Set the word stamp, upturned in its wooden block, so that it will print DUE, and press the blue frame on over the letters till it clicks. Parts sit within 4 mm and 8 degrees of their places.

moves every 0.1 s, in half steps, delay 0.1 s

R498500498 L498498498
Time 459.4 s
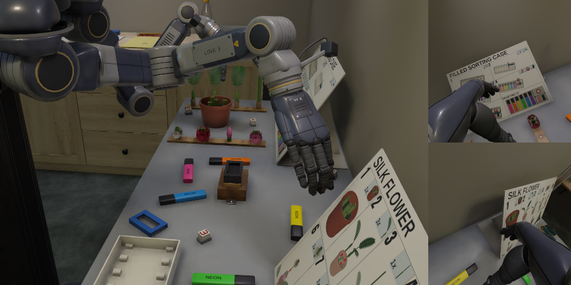C526 R546591414510598520534515407096t515488623i521606624m504606625r487607622l472604602e475563476 L525588553525592468404527505096t515512623i521394624m504394625r487393622l472396602e443609557

R498494498 L498494498
R498480498e502482498 L498480498e502482500
R498464498e502464498 L498462498e500464500
R498452498e502454498 L498450498e502454502
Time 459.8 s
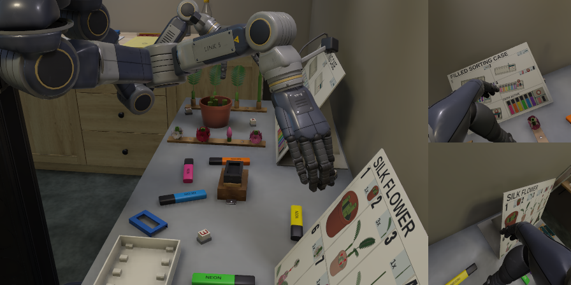C526 R546586414509598520534515407096t515488623i521606624m504606625r487607622l472604602e475559476 L525584553524592468404527505096t515512623i521394624m504394625r487393622l472396602e443605557

R498450498e504454498 L498448498e504454504
R498450498e504454498 L498450498e504454504
R498456498e502456498 L498456496e502456502
R498460498e502460498 L498460496e500460500
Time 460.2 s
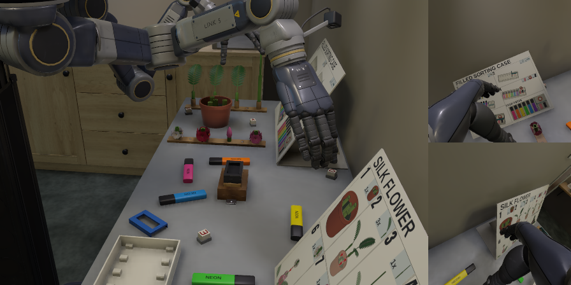C526 R546576414509598520534515407096t515488623i521606624m504606625r487607622l472604602e475549476 L525573553524592468404527505096t515512623i521394624m504394625r487393622l472396602e443595558

R498468498e500466498 L498466498e498464494
R498484496e498478498 L498482498e496476492
hold
R498500498
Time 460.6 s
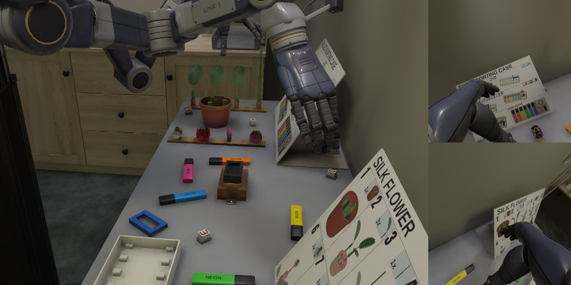C526 R545572414510598520534515407096t515488623i521606624m504606625r487607622l472604602e475544476 L525569553524592468404527505096t515512623i521394624m504394625r487393622l472396602e442590557

hold
hold
L498496498
Ri499500500m500496500
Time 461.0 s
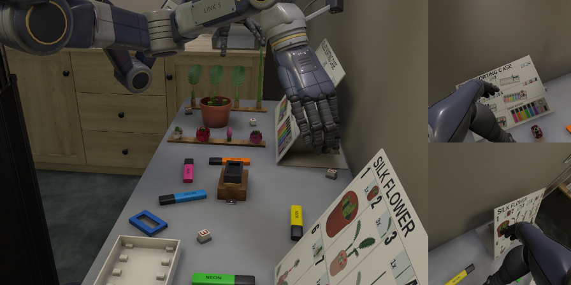C526 R546572414509598520534515407096t515488623i521606624m504606625r487607622l472604602e475544476 L525569553524592468404527505096t515512623i521394624m504394625r487393622l472396602e443590557

Ri497500500m500476497r500484501l500495502
Ri496500500m501449480r500456492l502471507
Ri495500500m502445456r502438465l506442491
Rm502466457r503453448l507442463
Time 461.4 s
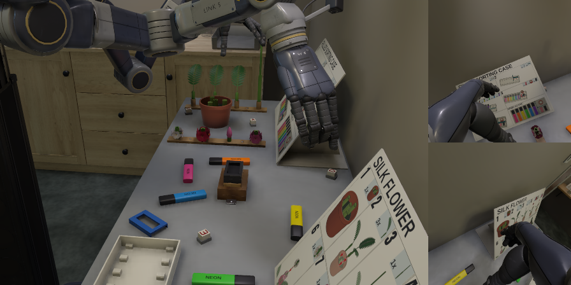C526 R546572414510598520534515407077t515488623i517605624m505555605r488561612l474572608e475544476 L525569553524592468404527505096t515512623i521394624m504394625r487393622l472396602e443590557

Rm501488473r502479458l505467455
Rl501493467
Rm500499495l500500489
Rt500501500i500498501r500500496l500501495
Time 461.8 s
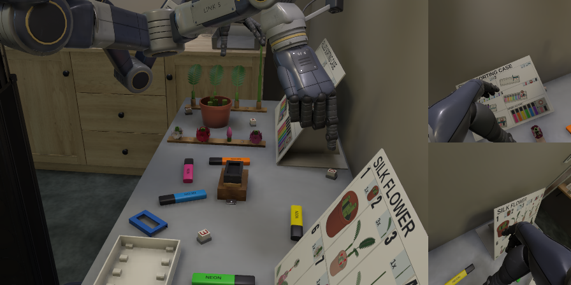C526 R546572414510598520534515407072t515488623i515605624m506544577r490540570l478539562e475544476 L525569553524592468404527505096t515512623i521394624m504394625r487393622l472396602e443590557

R502508508500498498500t500509502i500485502
R509520526500494494500t500513501i500483501
R519534549500488492500t500515501i500487500
R528548569499482488500t500511500i500490500r500500499
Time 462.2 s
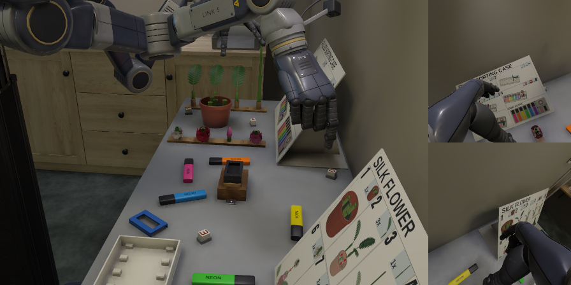C526 R548576420512597520539514409051t515501625i515589625m506544575r490540567l478539560e471548478 L525569553524592468404527505096t515512623i521394624m504394625r487393622l472396602e443590557

R533560582499480486500t500511500i500487500e453542513
R537568592499478484500t500512500i500488500e451542511
R540570596501478482500t500511500i500495500
R538570596501478482500t500499500i500499500
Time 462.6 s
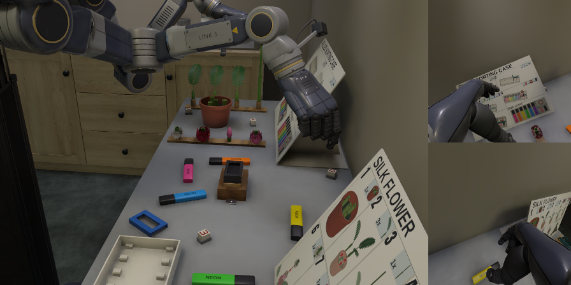C526 R557590440520596522555508417031t515514625i515576625m506544575r490540566l478539560e461557480 L525569553524592468404527505096t515512623i521394624m504394625r487393622l472396602e443590557

R538570596503478484500t500509499i501487498m500500498r500501499l501500499
R540572596505478484500t500502500i500498500m500500499r500501500l501500500e479534489
R540572596505478482500t500504500m500500501e489530487
R540570596505478482500t500501500i499505501m500500501e497530482
